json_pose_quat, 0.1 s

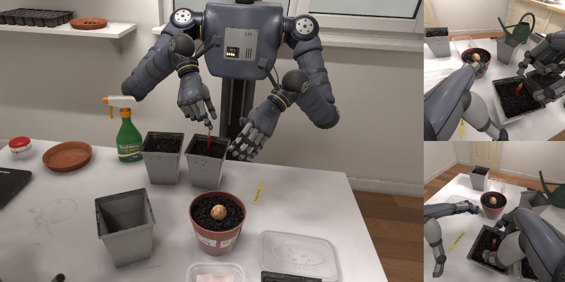R 559 -46 205, 3 49 -87, 100 -5 0, 27, tips 15 17 125, 15 76 126, 6 44 75, -10 40 66, -21 39 59. L 565 20 164, -6 -66 -74, -100 9 0, 96, tips 15 36 106, 21 -130 107, 4 -130 108, -13 -131 105, -30 -124 85. Camera 1265 40 584, -84 -10 -53, -14 99 3
{"right": {"position": [0.559, -0.046, 0.205], "rotation": [0.175, -0.701, -0.666, -0.187], "gripper": 0.027, "thumb": [0.015, 0.017, 0.125], "index": [0.015, 0.076, 0.126], "middle": [0.006, 0.044, 0.075], "ring": [-0.010, 0.040, 0.066], "little": [-0.021, 0.039, 0.059]}, "left": {"position": [0.565, 0.020, 0.164], "rotation": [0.264, 0.630, -0.690, 0.241], "gripper": 0.096, "thumb": [0.015, 0.036, 0.106], "index": [0.021, -0.130, 0.107], "middle": [0.004, -0.130, 0.108], "ring": [-0.013, -0.131, 0.105], "little": [-0.030, -0.124, 0.085]}}

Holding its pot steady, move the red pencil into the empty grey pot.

{"right": {"position": [0.569, -0.052, 0.199], "gripper": 0.018, "thumb": [0.015, 0.023, 0.125], "index": [0.015, 0.070, 0.126], "ring": [-0.010, 0.040, 0.065], "little": [-0.021, 0.039, 0.058]}, "left": {"position": [0.572, 0.005, 0.160], "thumb": [0.016, 0.032, 0.111], "index": [0.021, -0.124, 0.112], "middle": [0.004, -0.125, 0.113], "ring": [-0.013, -0.126, 0.110], "little": [-0.028, -0.119, 0.090]}}
